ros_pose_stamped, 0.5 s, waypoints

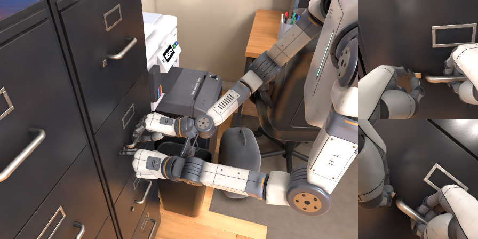R 550 32 121, 68 10 -72, 72 10 69, 0, tips 16 50 120, 20 58 124, 5 49 124, -13 51 121, -28 62 109. L 507 97 109, 44 -51 -74, -90 -28 -34, 0, tips 33 -78 95, 21 -114 120, 5 -41 64, -10 -38 59, -22 -37 54. Camera 228 624 762, 23 -73 -64, -96 -29 -1
right_pose: {position: {x: 0.5499, y: 0.0315, z: 0.1214}, orientation: {x: 0.610, y: 0.700, z: 0.283, w: 0.241}}
right_gripper: {position: 0.0000}
right_thumb: {thumb_x: 0.0163, thumb_y: 0.0498, thumb_z: 0.1204}
right_index: {index_x: 0.0203, index_y: 0.0581, index_z: 0.1242}
right_middle: {middle_x: 0.0047, middle_y: 0.0490, middle_z: 0.1242}
right_ring: {ring_x: -0.0126, ring_y: 0.0512, ring_z: 0.1211}
right_little: {little_x: -0.0279, little_y: 0.0618, little_z: 0.1088}
left_pose: {position: {x: 0.5075, y: 0.0967, z: 0.1093}, orientation: {x: 0.718, y: -0.597, z: 0.353, w: 0.060}}
left_gripper: {position: 0.0000}
left_thumb: {thumb_x: 0.0327, thumb_y: -0.0776, thumb_z: 0.0948}
left_index: {index_x: 0.0213, index_y: -0.1139, index_z: 0.1198}
left_middle: {middle_x: 0.0054, middle_y: -0.0405, middle_z: 0.0638}
left_ring: {ring_x: -0.0101, ring_y: -0.0376, ring_z: 0.0588}
left_little: {little_x: -0.0222, little_y: -0.0375, little_z: 0.0543}

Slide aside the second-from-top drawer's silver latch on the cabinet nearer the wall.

right_pose: {position: {x: 0.5155, y: 0.0308, z: 0.1231}, orientation: {x: 0.610, y: 0.698, z: 0.287, w: 0.242}}
right_gripper: {position: 0.0003}
right_thumb: {thumb_x: 0.0195, thumb_y: 0.0728, thumb_z: 0.1064}
right_index: {index_x: 0.0198, index_y: 0.0426, index_z: 0.1180}
right_middle: {middle_x: 0.0049, middle_y: 0.0415, middle_z: 0.1204}
right_ring: {ring_x: -0.0118, ring_y: 0.0475, ring_z: 0.1195}
right_little: {little_x: -0.0267, little_y: 0.0603, little_z: 0.1087}
left_pose: {position: {x: 0.4764, y: 0.0972, z: 0.1109}, orientation: {x: 0.706, y: -0.615, z: 0.345, w: 0.066}}
left_thumb: {thumb_x: 0.0329, thumb_y: -0.0781, thumb_z: 0.0943}
left_index: {index_x: 0.0421, index_y: -0.1041, index_z: 0.1223}
left_middle: {middle_x: 0.0055, middle_y: -0.0401, middle_z: 0.0646}
left_ring: {ring_x: -0.0095, ring_y: -0.0380, ring_z: 0.0590}
left_little: {little_x: -0.0218, little_y: -0.0377, little_z: 0.0551}
